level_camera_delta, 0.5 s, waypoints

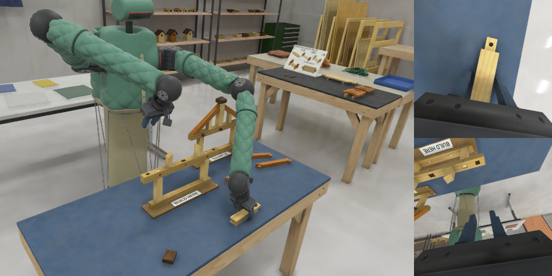R -183 496 1109, -39 82 43, -74 0 -67, 30. L 244 894 1112, 30 91 29, 69 0 -72, 52. Base. Camera 1651, 3 44 90, 100 -8 0

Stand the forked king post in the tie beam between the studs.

R500500500500500500500 L500501500500500500473 B500500500
